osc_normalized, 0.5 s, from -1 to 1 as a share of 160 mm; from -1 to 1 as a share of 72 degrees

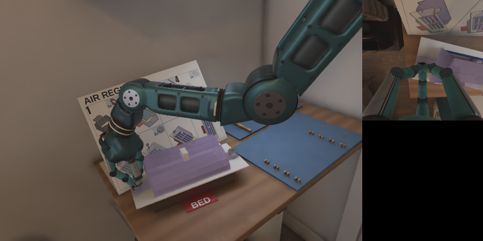R 365 398 84, -1 -6 -100, -29 -95 6, 0, tips 0 -8 151, 6 4 152, -6 4 152. Base. Camera -157 422 525, 83 -27 -49, -37 -92 -12

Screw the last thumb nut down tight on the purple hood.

[-0.001, -0.001, 0.014, 0.000, 0.036, 0.651, 0.99, 0.000, 0.090, -0.053, -0.105, -0.061, -0.084, 0.106, -0.062, -0.085, 0.000, 0.000, 0.000]
